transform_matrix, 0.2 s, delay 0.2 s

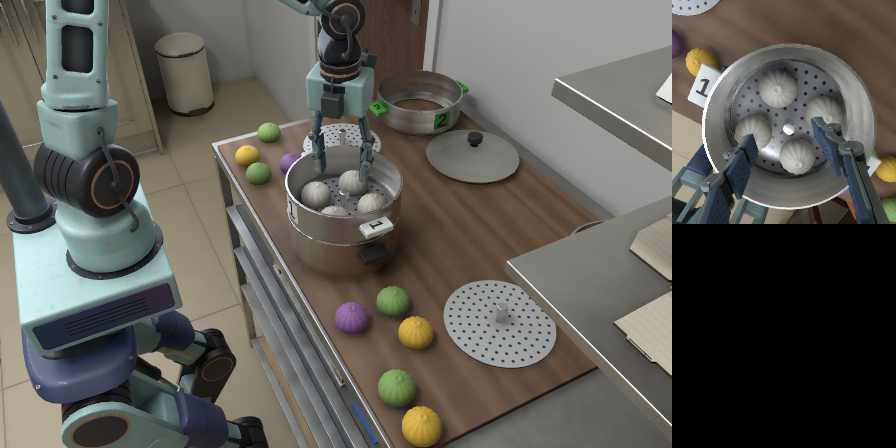R 432 -11 191, 2 2 -100, 71 -70 0, 68. Base. Camera 71 -755 789, 32 68 -67, 90 -43 -1
matrix: 0.702 0.712 0.021 0.432 0.712 -0.702 0.018 -0.011 0.028 0.002 -1.000 0.191; gripper: 0.068
base: 0.000 0.000 0.000

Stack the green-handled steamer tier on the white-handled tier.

matrix: 0.691 0.719 0.075 0.492 0.715 -0.695 0.076 0.068 0.107 0.001 -0.994 0.206
